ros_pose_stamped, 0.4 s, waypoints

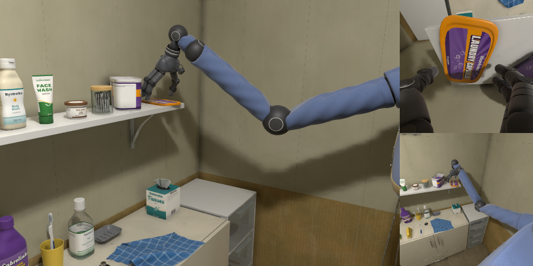R 1082 -10 564, 41 -6 -91, 17 99 1, 124, tips 0 -74 177, 15 73 178, -15 72 178. Camera 170 1171 717, 50 -84 -22, -86 -52 2
pose: {position: {x: 1.0823, y: -0.0104, z: 0.5639}, orientation: {x: 0.082, y: 0.974, z: -0.013, w: 0.212}}
gripper: {position: 0.1242}
thumb: {thumb_x: 0.0000, thumb_y: -0.0743, thumb_z: 0.1766}
index: {index_x: 0.0152, index_y: 0.0727, index_z: 0.1779}
middle: {middle_x: -0.0152, middle_y: 0.0722, middle_z: 0.1779}

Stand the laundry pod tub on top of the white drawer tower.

pose: {position: {x: 1.0797, y: 0.0040, z: 0.6612}, orientation: {x: 0.082, y: 0.974, z: -0.013, w: 0.212}}
gripper: {position: 0.1245}
thumb: {thumb_x: 0.0000, thumb_y: -0.0744, thumb_z: 0.1765}
index: {index_x: 0.0152, index_y: 0.0724, index_z: 0.1779}
middle: {middle_x: -0.0152, middle_y: 0.0726, middle_z: 0.1778}
